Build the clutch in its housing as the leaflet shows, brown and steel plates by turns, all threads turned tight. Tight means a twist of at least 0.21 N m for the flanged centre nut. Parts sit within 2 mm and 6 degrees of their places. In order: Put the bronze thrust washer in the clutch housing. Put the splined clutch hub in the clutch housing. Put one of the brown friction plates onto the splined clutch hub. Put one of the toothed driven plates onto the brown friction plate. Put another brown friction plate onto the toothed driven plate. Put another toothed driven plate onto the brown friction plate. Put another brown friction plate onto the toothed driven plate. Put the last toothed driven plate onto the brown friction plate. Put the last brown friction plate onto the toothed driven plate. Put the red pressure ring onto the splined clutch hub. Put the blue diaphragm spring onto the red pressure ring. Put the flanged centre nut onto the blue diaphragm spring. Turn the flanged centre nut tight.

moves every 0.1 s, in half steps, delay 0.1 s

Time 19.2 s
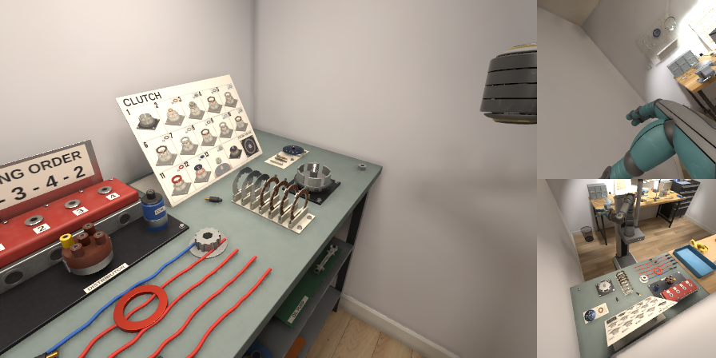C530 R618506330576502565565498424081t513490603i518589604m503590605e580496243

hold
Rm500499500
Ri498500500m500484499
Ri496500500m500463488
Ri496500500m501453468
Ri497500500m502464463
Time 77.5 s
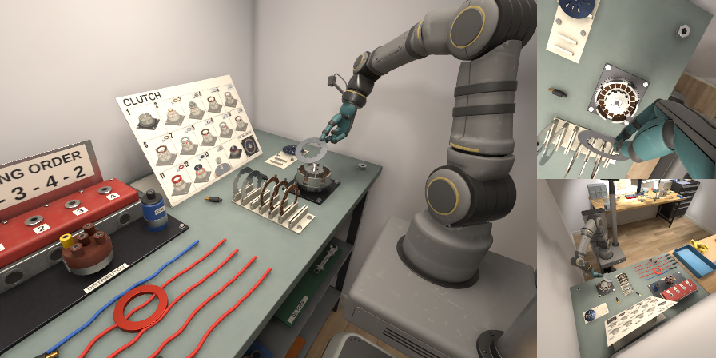C530 R544568426420540454539591511000t513534604i515544606m505537553e588497370

R532540506490564533500
R526542502494562532500
R516542501496554528500
R510542499500544524500
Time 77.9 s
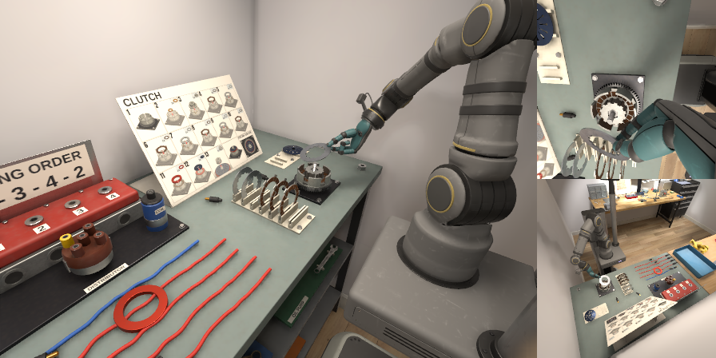C530 R550575428402519488520598492000t513534604i515544605m505537553e591497368

R504548500499528516500
R502552500501516508500
R500538500
hold
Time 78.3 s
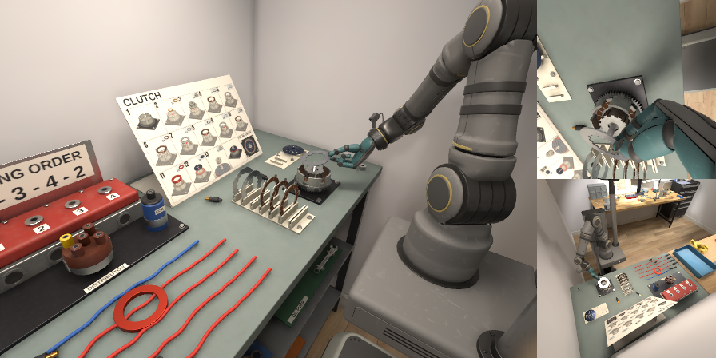C530 R552582429401507508506599489000t513534604i515544605m505537553e592497370

hold
R500500500500500500500
hold
hold
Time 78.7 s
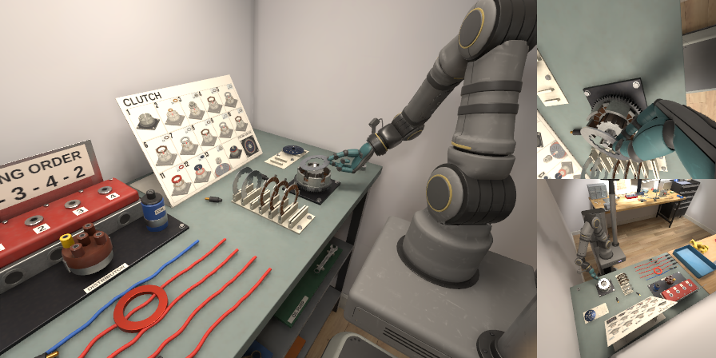C530 R552585429401507510506599489000t514534604i515544605m505537553e592498371

R500508500498500502500
R500516500496502506500
R500522500495502508500
R500520500495502508500
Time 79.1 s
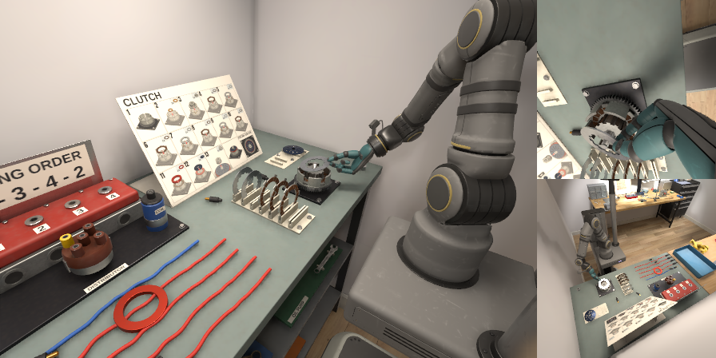C530 R552586428401505510504599488000t514534604i515544605m505537553e592498373

R500514500
hold
hold
hold
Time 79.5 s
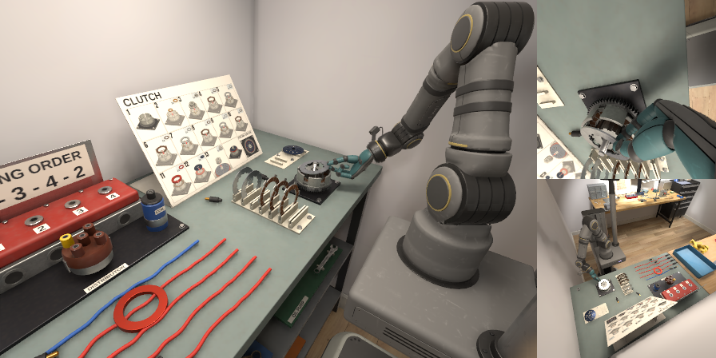C530 R552589428401502511500599486000t514534604i515544605m505537553e593500377

hold
hold
hold
hold
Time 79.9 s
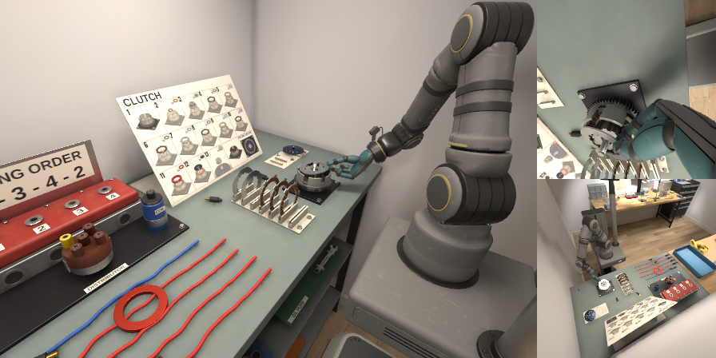C530 R552589428401502511500599486000t514534604i515544605m505537553e592500377

R498500500
hold
hold
R500498500500498500500
R500498500500496500500
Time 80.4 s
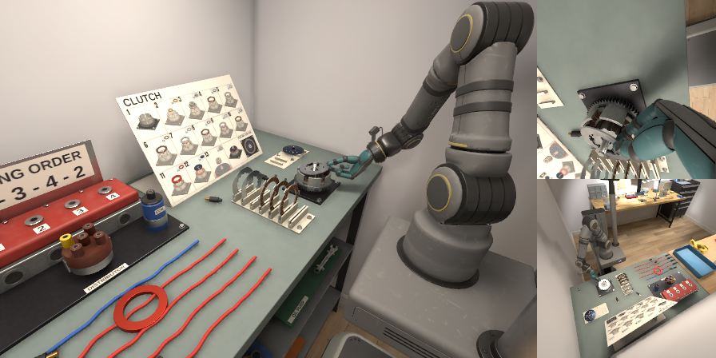C530 R552589428401502511500599486000t514534604i515544605m505537553e592500377

R500500502
R500504502
R500506502
R500506500
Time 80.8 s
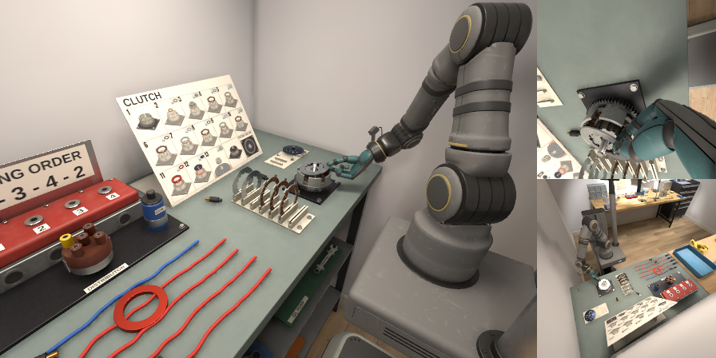C530 R552590428400502509501599485000t514534604i515544605m505537553e592500377

R500506500500498502500
R500506500500498506500
R500506502501500508500
R500506502501500508500
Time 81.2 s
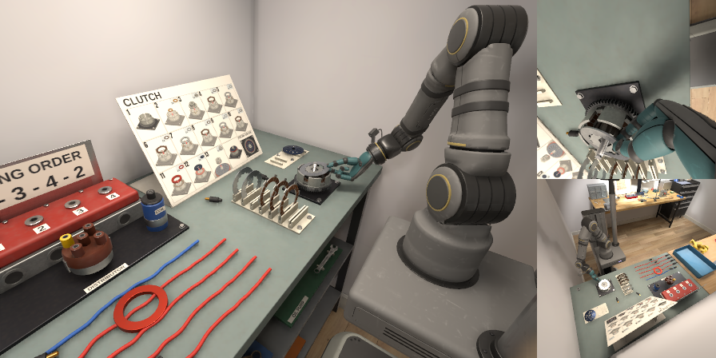C530 R552591428400500509499599486000t514534604i515544605m505537553e593501379

R500506500501500508500
R500506500
R500506500500500498500
R498506500497500490500
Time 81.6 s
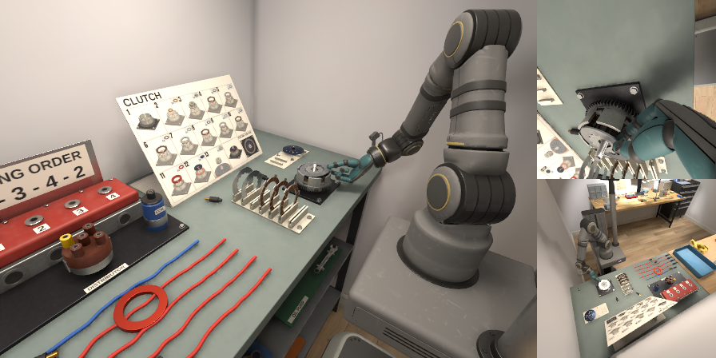C530 R552592428400496509495599486000t514534604i515544605m505537553e593502382

R498504500497500490500
hold
hold
hold
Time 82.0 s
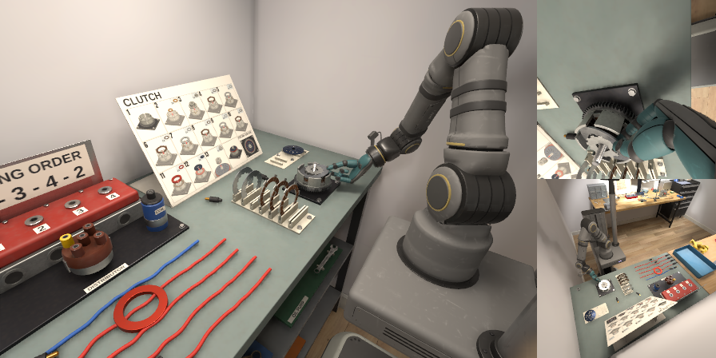C530 R552593428400501509499599485000t514534604i515544605m505537553e593502381

R500498502t501505499i500496499
R500498504t500501500i500499500
R500496506t500499500i500501500
R498496506t500498500i500501500
